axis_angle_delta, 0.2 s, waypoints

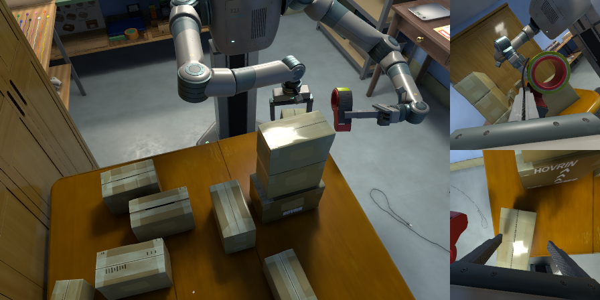R 480 74 156, 2 9 -100, -23 -97 -9, 122. L 548 266 210, -24 -97 0, -83 21 -52, 3. Base. Camera 1307 -359 1085, -63 12 -77, 24 97 -4

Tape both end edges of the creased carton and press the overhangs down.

right position: 0.5 2.8 0.9; rotation: -0.98 0.21 0.00 4.6
left position: 2.0 -0.6 0.1; rotation: 0.36 0.39 0.85 0.5; gripper: 0.0
base: 0.0 0.0 0.0
